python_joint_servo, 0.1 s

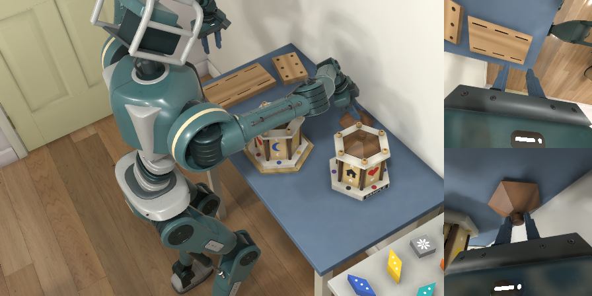R joints 89 8 -122 57 -103 66 103, 637 -152 53, 34 -34 -88, 70 71 0, 26. L joints 116 65 -104 128 -76 92 -29, 342 248 243, 0 1 -100, -100 2 0, 36. Torso joints 406. Base. Camera -323 -1111 1413, 28 61 -74, 84 -53 -12
right.servo_j([1.554, 0.145, -2.127, 0.987, -1.804, 1.153, 1.792])
right.gripper.move(0.026)
left.servo_j([2.016, 1.139, -1.807, 2.242, -1.323, 1.600, -0.506])
left.gripper.move(0.036)
torso.move(0.406)
base.move(0.000, 0.000, 0.000)

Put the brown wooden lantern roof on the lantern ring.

right.servo_j([1.553, 0.144, -2.126, 0.984, -1.803, 1.154, 1.791])
right.gripper.move(0.012)
